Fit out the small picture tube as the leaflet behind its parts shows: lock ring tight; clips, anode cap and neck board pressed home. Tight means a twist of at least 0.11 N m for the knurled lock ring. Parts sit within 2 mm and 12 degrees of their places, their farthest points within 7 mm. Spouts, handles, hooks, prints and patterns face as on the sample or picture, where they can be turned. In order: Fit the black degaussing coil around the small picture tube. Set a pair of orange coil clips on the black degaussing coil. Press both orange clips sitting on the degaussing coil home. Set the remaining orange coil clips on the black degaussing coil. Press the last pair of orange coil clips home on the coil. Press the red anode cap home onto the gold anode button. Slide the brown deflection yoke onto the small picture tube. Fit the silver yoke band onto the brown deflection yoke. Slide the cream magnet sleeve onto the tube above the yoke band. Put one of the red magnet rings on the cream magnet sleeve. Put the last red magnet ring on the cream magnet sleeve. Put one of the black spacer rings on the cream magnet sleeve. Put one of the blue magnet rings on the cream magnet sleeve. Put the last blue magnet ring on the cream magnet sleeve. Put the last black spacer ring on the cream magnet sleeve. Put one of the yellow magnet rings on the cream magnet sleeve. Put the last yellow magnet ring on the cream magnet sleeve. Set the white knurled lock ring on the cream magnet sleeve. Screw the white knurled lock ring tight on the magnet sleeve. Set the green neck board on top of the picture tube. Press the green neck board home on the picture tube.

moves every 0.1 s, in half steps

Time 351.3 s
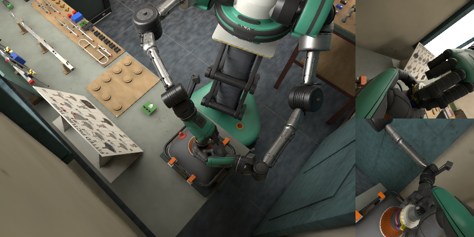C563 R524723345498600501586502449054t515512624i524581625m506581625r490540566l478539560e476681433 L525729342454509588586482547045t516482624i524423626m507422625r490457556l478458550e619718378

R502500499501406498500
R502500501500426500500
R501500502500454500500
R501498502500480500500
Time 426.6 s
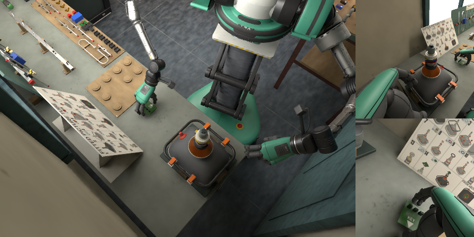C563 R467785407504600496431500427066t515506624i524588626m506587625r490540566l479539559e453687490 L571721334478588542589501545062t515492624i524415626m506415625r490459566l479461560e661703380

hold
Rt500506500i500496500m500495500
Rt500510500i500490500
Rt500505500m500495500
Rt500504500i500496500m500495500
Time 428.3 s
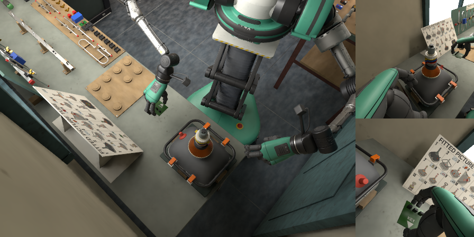C563 R481756391504600496431499428054t515512625i524580626m506581625r490540564l479539557e453681480 L571721334478588542589500545062t515492624i524415626m506415625r490459566l479461560e661703380

R555416441e510466430
R553416440
R553418440
R555416441500498500500
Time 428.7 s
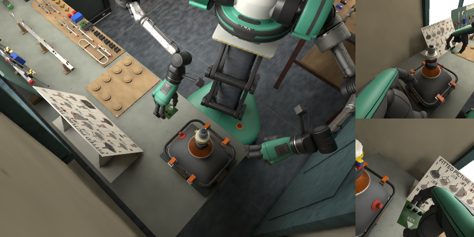C563 R494737377504600496431500428054t515512625i524580626m506581625r490540564l479539557e456674465 L571721334478588542589500545062t515492624i524415626m506415625r490459566l479461560e661703380

R555416441
R555418441e534458433
R557420439
R558420438
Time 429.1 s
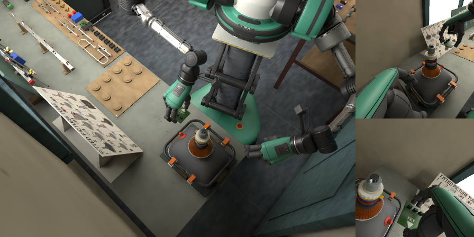C563 R504722366504600496432500427054t515512625i524580626m506581625r490540564l479539557e463667451 L571721334478588542589500545062t515492624i524415626m506415625r490459566l479461560e661703380

R558424438
R558426436
R560440438
R558460442e560478442
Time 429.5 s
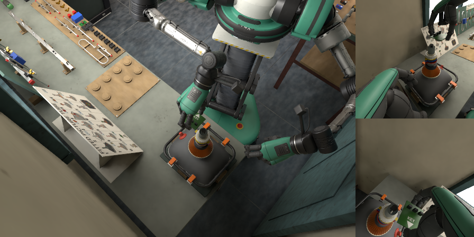C563 R517707351504600496432500427054t515512625i524580626m506581625r490540564l479539557e474661437 L571721334478588542589500545062t515492624i524415626m506415625r490459566l479461560e661703380

R547482451e552486457
R535494464
R520502481
hold
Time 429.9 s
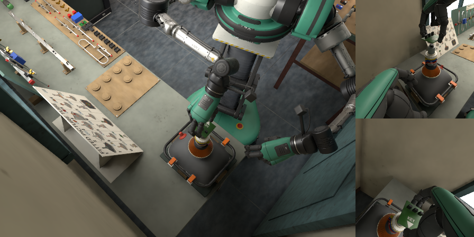C563 R524705345504600496432500427054t515512625i524580626m506581625r490540564l479539557e483659430 L571721334478588542589501545062t515492624i524415626m506415625r490459566l479461560e661703380

hold
hold
R500498500
R501502498
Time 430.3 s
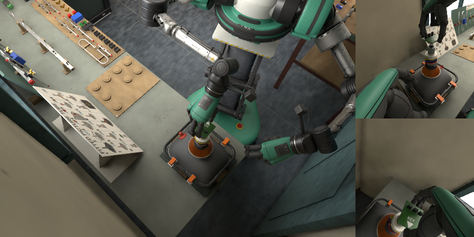C563 R524705345504600496432500427054t515512625i524580626m506581625r490540564l479539557e483660430 L571721334478588542589501545062t515492624i524415626m506415625r490459566l479461560e661703380

R502508499500502500500
R502512501
R502512501500502500500
R499510502
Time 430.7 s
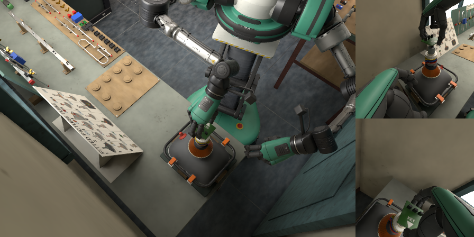C563 R524708344504600496431500428054t515512625i524580626m506581625r490540564l479539557e483660430 L571721334478588542589501545062t515492624i524415626m506415625r490459566l479461560e661703380

R499506502
R498502501
R498500499
R501500498
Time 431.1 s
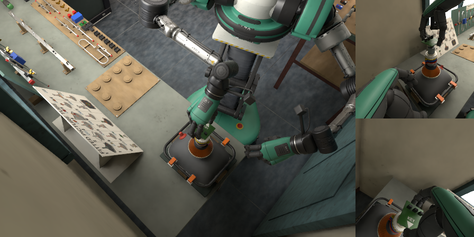C563 R524708344504600496431500428054t515512625i524580626m506581625r490540564l479539557e483661430 L571721334478588542589501545062t515492624i524415626m506415625r490459566l479461560e661703380

R502500499
R504500501
R501500502
hold
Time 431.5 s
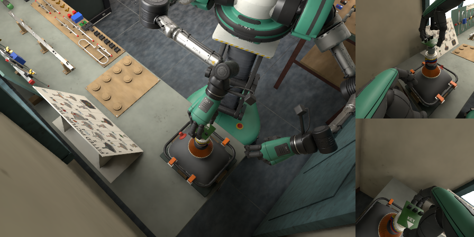C563 R524709344504600496431500428054t515512625i524580626m506581625r490540564l479539557e483661429 L571721334478588542589501545062t515492624i524415626m506415625r490459566l479461560e661703380

R498502501
R498504499
R500510500
R502510501
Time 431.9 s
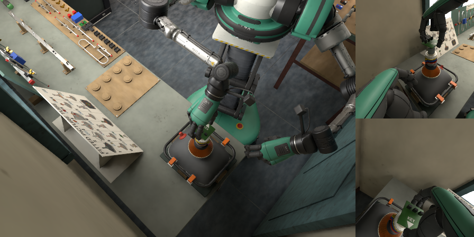C563 R524710344504600496431500428054t515512625i524580626m506581625r490540564l479539557e483662429 L571721334478588542589501545062t515492624i524415626m506415625r490459566l479461560e661703380

hold
R500500500
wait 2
Rt500501500i500499500
Rt500501500i500501500
Rt500499500m500501500
Rt500498500i500502500m500502500
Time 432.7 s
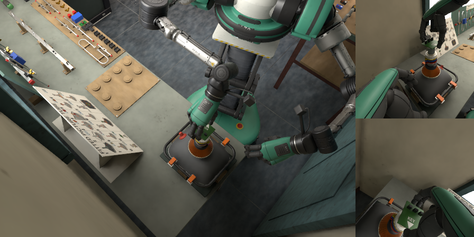C563 R524711344504600496431500428055t514511625i524581626m506581625r490540564l479539557e483662429 L571721334478588542589501545062t515492624i524415626m506415625r490459566l479461560e661703380

Rt500497500i500503500m500503500
Rt500497500i500503500m500504500
Rt500499500i500504500r500500501l500500501
Rt501500500i500502500r500500502
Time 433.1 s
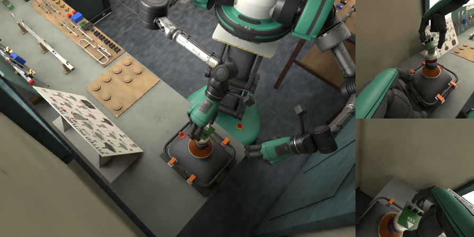C563 R524711344504600496431500428062t514508625i524585626m506585625r490540564l479539558e483662429 L571721334478588542589501545062t515492624i524415626m506415625r490459566l479461560e661703380

R500494500t501500500l500500502
R500484500502500501500
R502480501503500503500
R502484501507498506500
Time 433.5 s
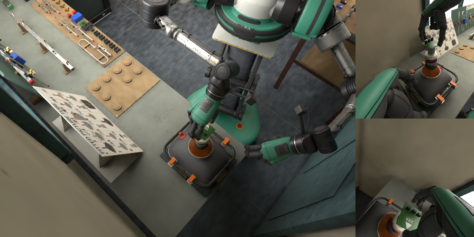C563 R524708344502600498431500428062t515508625i524585626m506585625r490540566l479539559e483661429 L571721334478588542589501545062t515492624i524415626m506415625r490459566l479461560e661703380

R501490502507498506500
hold
R500498500501500502500
hold
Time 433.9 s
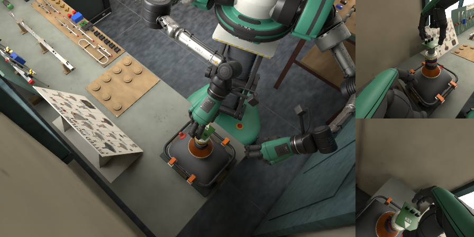C563 R524707345500600500431500427062t515508625i524585626m506585625r490540566l479539559e485660428 L571721334478588542589501545062t515492624i524415626m506415625r490459566l479461560e661703380

hold
Rt500505500i500497500m500494500
Rt500511500i500491500m500489500
Rt500511500i500490500m500488500
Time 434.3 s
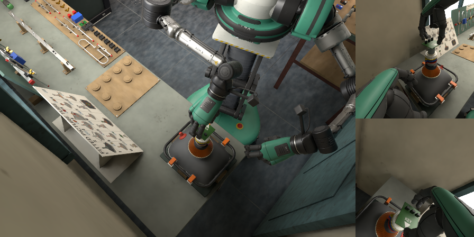C563 R524707345500600500431500427053t515513625i524582626m506580626r490540566l479539559e485660428 L571721334478588542589501545062t515492624i524415626m506415625r490459566l479461560e661703380

Rt500510500i500489500m500495500
Rt500503500m500495500
Rt500503500
Rt500504499i500496499m500496499
